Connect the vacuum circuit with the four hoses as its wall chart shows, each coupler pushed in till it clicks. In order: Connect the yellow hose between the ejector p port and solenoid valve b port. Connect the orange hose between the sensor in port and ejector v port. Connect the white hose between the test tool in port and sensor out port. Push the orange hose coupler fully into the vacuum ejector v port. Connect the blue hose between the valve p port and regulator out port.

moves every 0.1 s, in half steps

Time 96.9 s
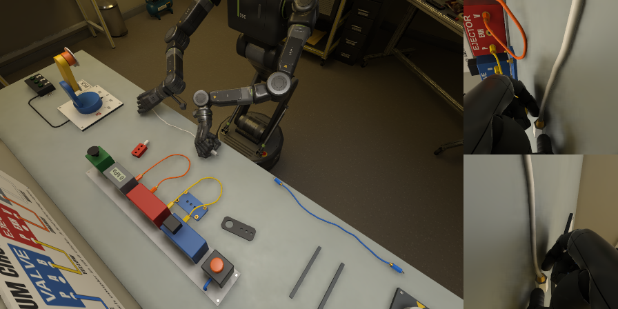C555 R392700461441563550437502422013t517527606i517567608m506543574r490540566l478539560e429658533 L479700391561564452563498578013t517473606i517434607m506457575r490460566l479460559e542652436

hold
Rt500499500 L499512503
Lt501500501
Rt500499501 Li500499501
Rt501504501i501495501 Lt501495501i500504501
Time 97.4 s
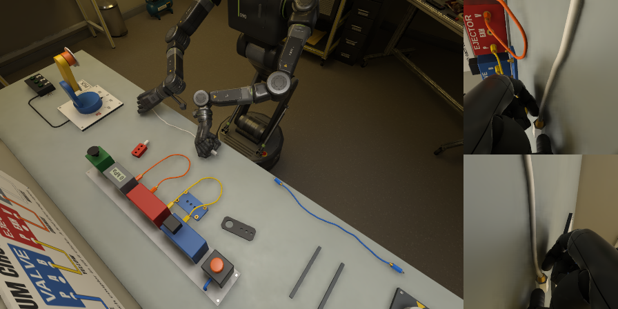C555 R392700461441564549437501422013t517527606i517567607m506543575r490540566l478539560e429658533 L479700391561564452563499578013t516473606i517433607m506457575r490460566l479460559e542653437

hold
Rt501504500
Rt501503500i501494500 Li500505500
Li501505500
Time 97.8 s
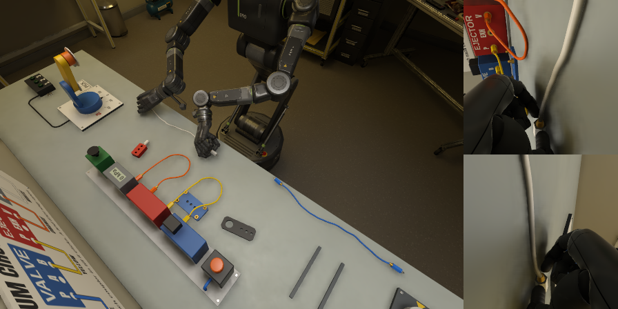C555 R392700460440564549437501422008t517531607i517565608m506543574r490540566l478539560e429658533 L478700391560564452563499578008t516469607i517435608m506457575r490460566l479460559e542652437

Ri501494500 Lt501498500
Rt500502500 Lt501498500i501505500
Ri501494500 Lt501497500i501505500
Rt500503500
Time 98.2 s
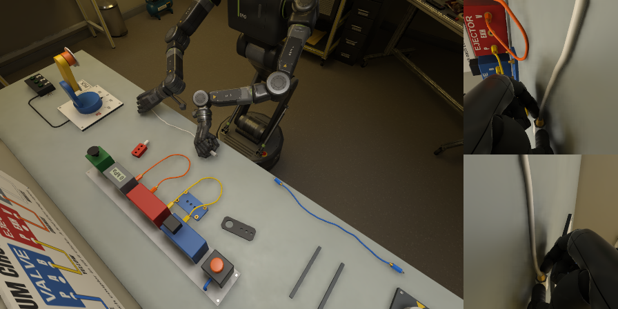C555 R392700460440564549437501422005t517533607i518563609m506543574r490540566l478539560e429658533 L478700390560564452563499578005t517467607i518436608m506457575r490460566l479460559e541652437

Ri501494500 Lt501497500i501506500
Rt500498500i500498499
Rt501506496i502491495m500500498r500501498l501501498 Lt501503499i501504499
Rt502514491i503484490m500500497r500500497 Lt502495496i502508496m500500498r500500498l500500499
